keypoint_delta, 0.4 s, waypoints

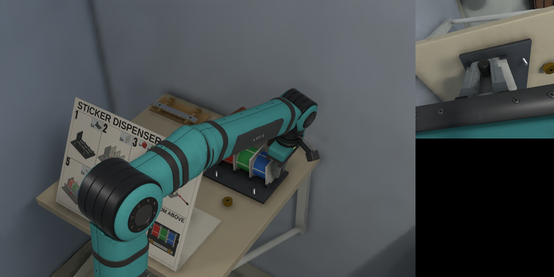R 136 1070 1094, -14 99 10, -58 -1 -81, 19. Base. Camera 1946, -3 65 75, 100 5 0

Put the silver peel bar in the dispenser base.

R500495499508499512493499491 B500500500
